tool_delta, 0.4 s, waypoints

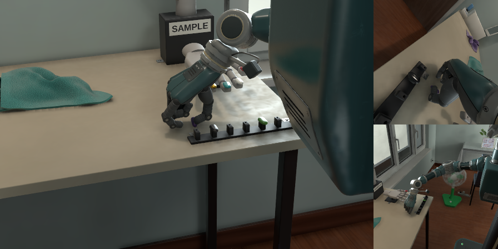R -8 531 1024, -4 98 18, -93 3 -37, 12, tips 17 28 106, 17 66 108, 6 43 74, -10 40 66, -22 39 59. Base. Camera 534, -1 46 89, 100 2 0

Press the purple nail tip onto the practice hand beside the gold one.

R496490499502499515500t500500500i500500500m500500499r500500500l500500500 B500500500
